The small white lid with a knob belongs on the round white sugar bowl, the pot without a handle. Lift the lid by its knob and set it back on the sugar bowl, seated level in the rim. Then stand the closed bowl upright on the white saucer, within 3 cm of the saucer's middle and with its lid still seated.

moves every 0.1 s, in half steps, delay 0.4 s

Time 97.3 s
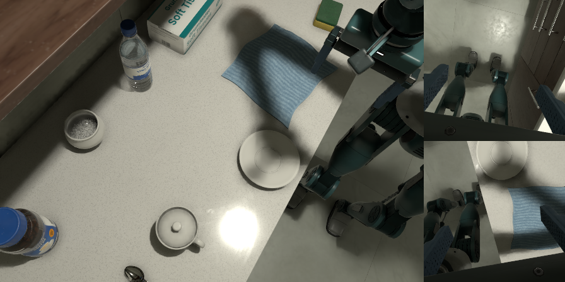C567 R569613325499600500416499554110e556579396 L614622250500600500416500555110e684581225

hold
R498500500
R491502496498504501500
R476508488493512503500
R461512481489518504500e493526503
R446518477487524503500e494530501
R433524472486528505500e488540497
R421532467486534509500e485548494
R414540463483538510500e484554490
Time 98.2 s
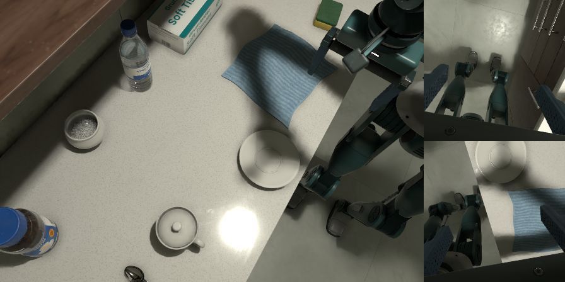C567 R565614324498600497419500559110e555582396 L614622250500600500416500555110e684581225

R409548460485538511500e484562482
R405554457487538513500e480564473
R408562456490538516500e480562464
R413564451492534519500e481552459
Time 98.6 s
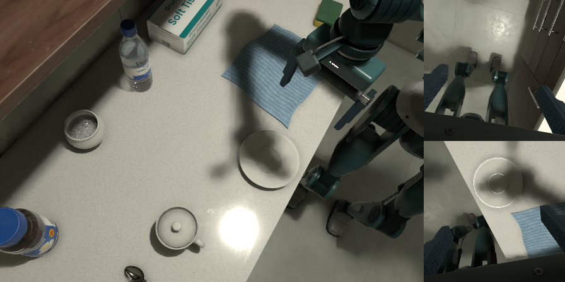C567 R549621317491599487435504576110e552592395 L614622250500600500416500555110e684581225

R420560446493530521500e482548453
R428556446494526523500e484540447
R439550444496522526500e486532447
R447540444497516528500e488528448
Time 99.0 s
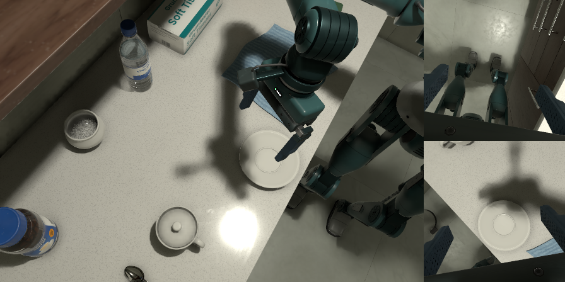C567 R529634308477596483459506591110e548606387 L614622250500600500416500555110e684581225

R457530447498512526500e491524453
R466520453498508524500e493516453
R475512459499506522500e495510462
R481508467498502518500e497506470
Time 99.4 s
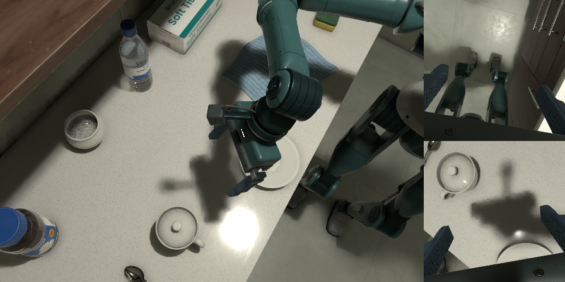C567 R514646296458590486476503597110e545614375 L614622250500600500416500555110e684581225

R487504476499500514500e498504483
R495502488498500508500
R499500496
hold
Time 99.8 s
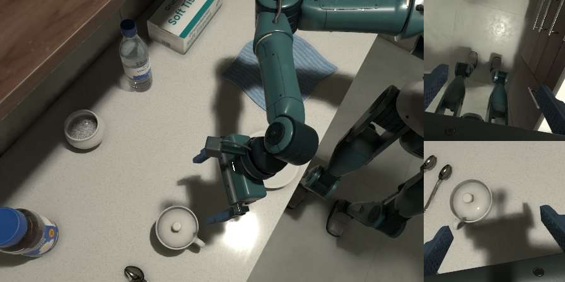C567 R507650286443581489481500598110e544617366 L614622250500600500416500555110e684580225

hold
R495506495500500500460
R489514487500500500460
R483522477500500500460
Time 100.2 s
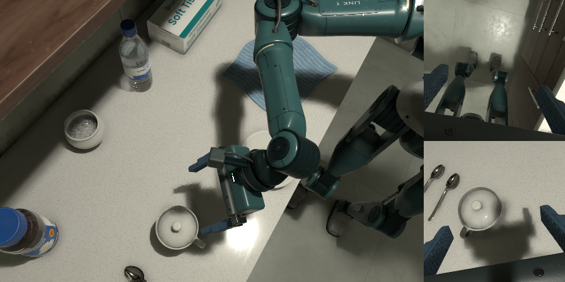C567 R506650284439578488481500598110e543617365 L614622250500600500416500555110e684581225

R481524475500500500460
R479524475500500500460
R479524476500500500466
R480524479
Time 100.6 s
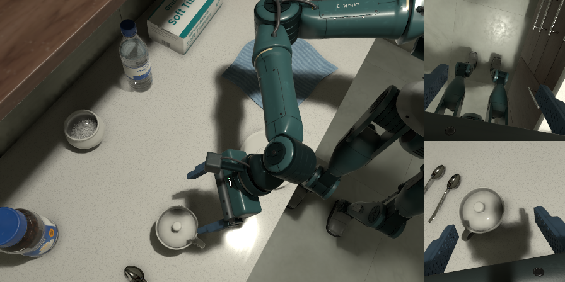C567 R503653281439578488481500598087e544619362 L614622250500600500416500555110e684581225

R480524481
R481524485
R482524490
R483522494
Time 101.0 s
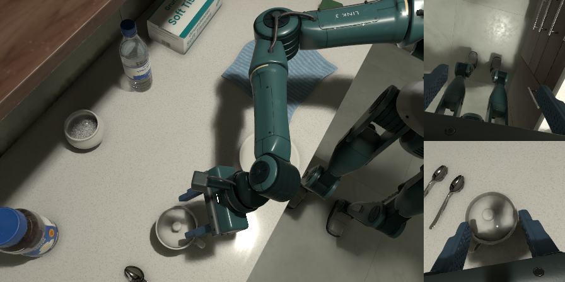C567 R499659276439578488481500598051e544621356 L614622250500600500416500555110e684581225

R486518497
R492510498
hold
hold
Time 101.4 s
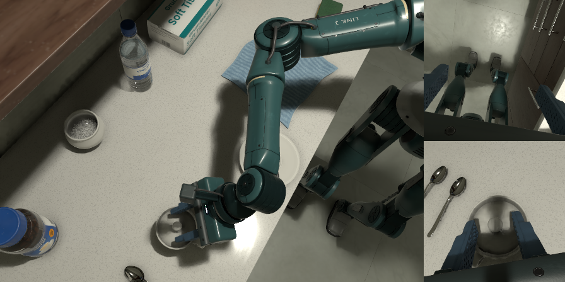C567 R495664274439578489481500598044e545623353 L614622250500600500416500555110e684581225

R500500500500500500460
R500500500500500500460
R500500500500500500460
R500498500500500500467
hold
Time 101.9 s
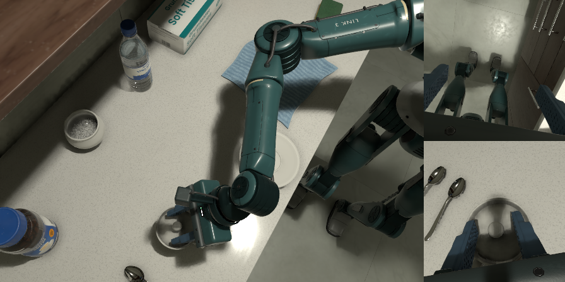C567 R494665273439578488481500598042e545624353 L614622250500600500416500555110e684581225

hold
hold
R500498500
R500496500
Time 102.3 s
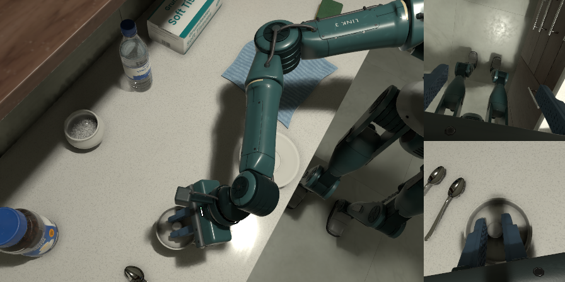C567 R494665273439578488481500598019e545624353 L614622250500600500416500555110e684581225

R500494500500500502500
R500492500501500504500
hold
hold
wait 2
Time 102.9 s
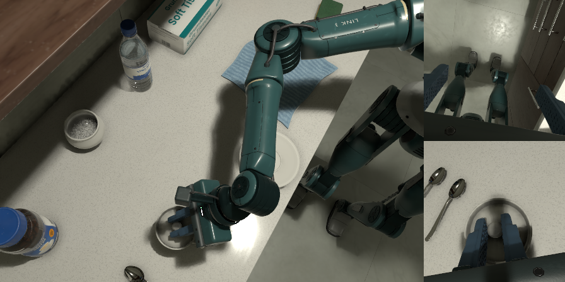C567 R494665273438578489481499598018e545623353 L614622250500600500416500555110e684581225

hold
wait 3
R500498500500500502500
hold
R501498502502500500500
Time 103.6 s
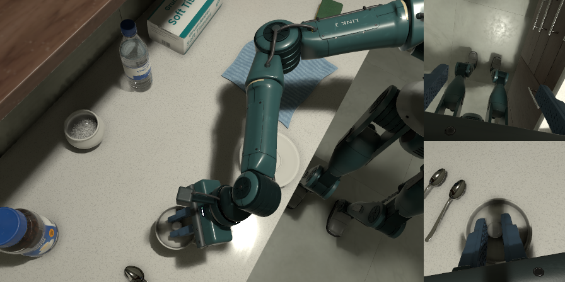C567 R494664273438577489481499598018e545623352 L614622250500600500416500555110e684581225

hold
R500498500500500502500
hold
hold
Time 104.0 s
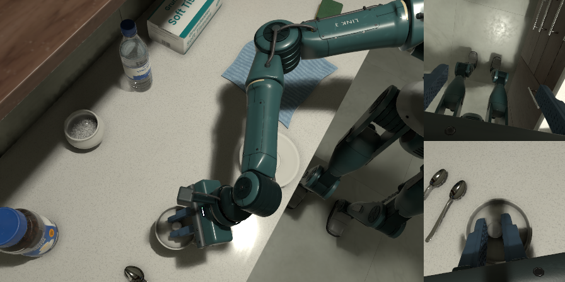C567 R494664273437577489481498598018e545623353 L614622250500600500416500555110e684581225

R500498500502500500500
hold
R500498498500500502500
hold
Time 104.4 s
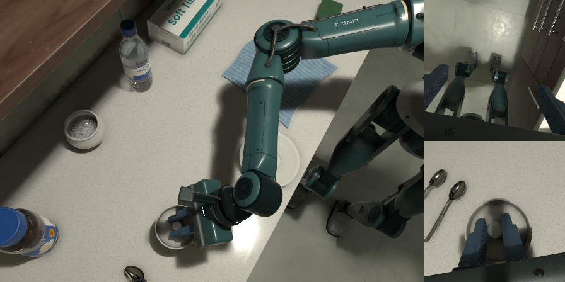C567 R494664273436576489481498598018e545623353 L614622250500600500416500555110e684581225

hold
R502498500502500500500
hold
R500498500500500502500
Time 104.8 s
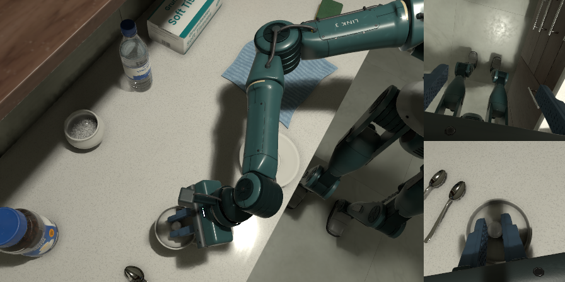C567 R494664273436576490481497598018e545623352 L614622250500600500416500555110e684581225

hold
hold
R500498500502500500500
hold
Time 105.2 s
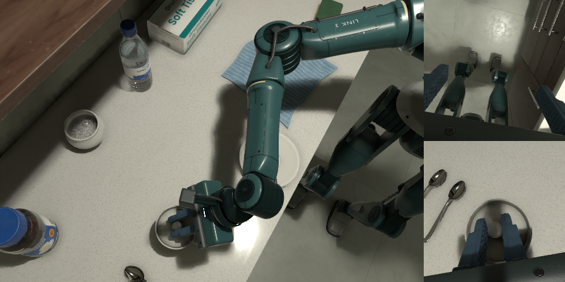C567 R494664273435576490481497598018e545623352 L614622250500600500416500555110e684581225

R502498500500500502500
hold
hold
hold
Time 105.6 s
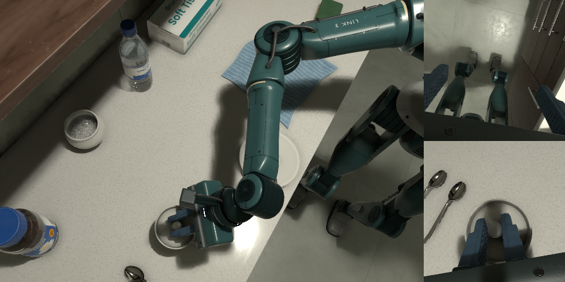C567 R493664273435575491481496598018e545623352 L614622250500600500416500555110e684581225

hold
R500498500501500502500
hold
R500498500
hold
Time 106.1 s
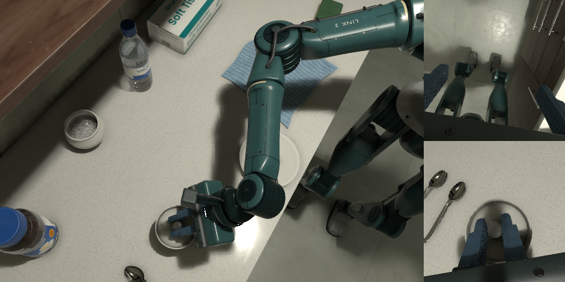C567 R494664273435575490481496598018e545624352 L614622250500600500416500555110e684581225

hold
hold
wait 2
R500498500501500502500
hold
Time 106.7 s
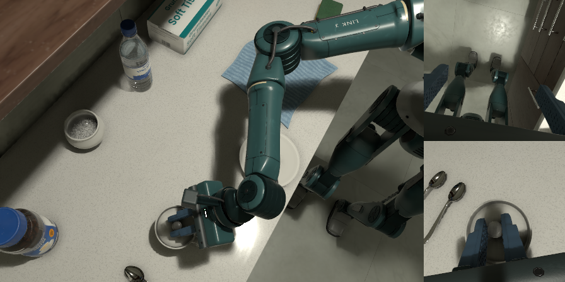C567 R494664273434574491481495598018e545624352 L614622250500600500416500555110e684581225

hold
R502498500
hold
hold
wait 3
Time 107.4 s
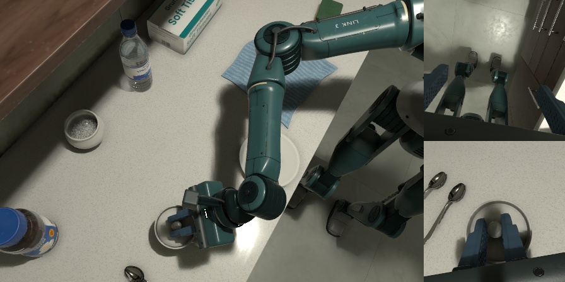C567 R494664273433574491481495598018e545624352 L614622250500600500416500555110e684581225

hold
R500498500501500502500
hold
hold
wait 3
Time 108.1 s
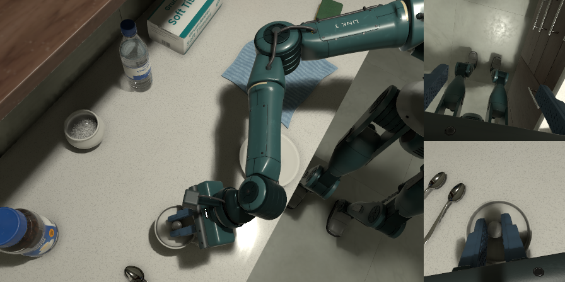C567 R494664273432573492481494598018e545624352 L614622250500600500416500555110e684581225

hold
hold
hold
hold
R502498500
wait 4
R500498500501500502500
hold
hold
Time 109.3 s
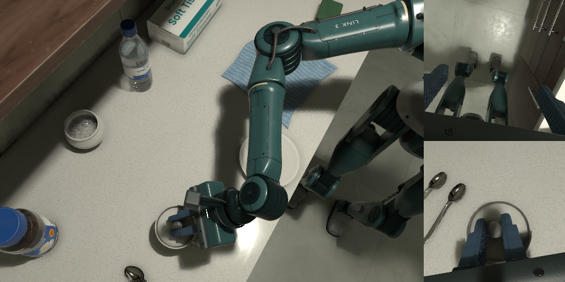C567 R494664273432573492481494598018e545624352 L614622250500600500416500555110e684581225

hold
hold
hold
hold
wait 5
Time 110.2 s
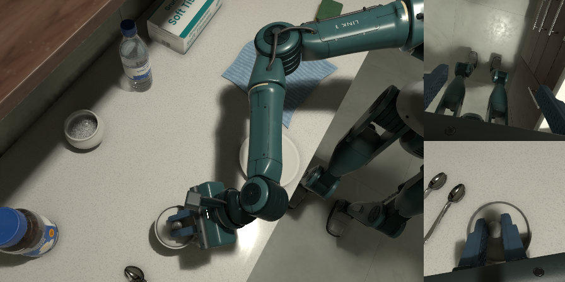C567 R494664273432573492481493598018e545624351 L614622250500600500416500555110e684581225

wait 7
R500498502501500502500
hold
hold
hold
hold
hold
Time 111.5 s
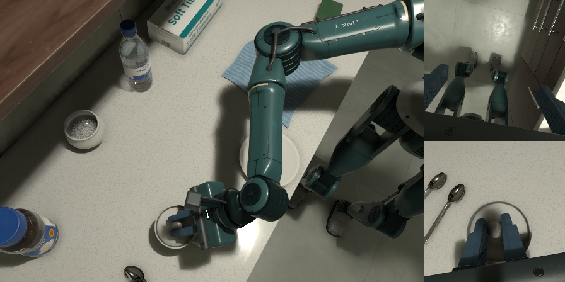C567 R494664274431572493481492598018e545624351 L614622250500600500416500555110e684581225

hold
hold
hold
hold
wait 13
